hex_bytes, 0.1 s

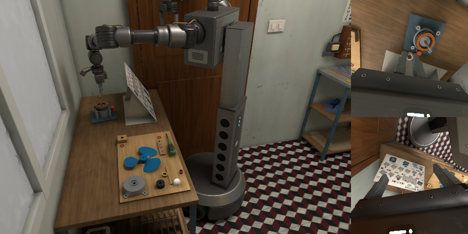R -44 308 1589, 1 100 0, 70 -1 -71, 110. L -447 639 1362, 1 100 0, -36 0 93, 15. Base. Camera 842, -1 52 86, 100 2 0

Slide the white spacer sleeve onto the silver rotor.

8008008008008008000008238AE833800800800EBF800800800
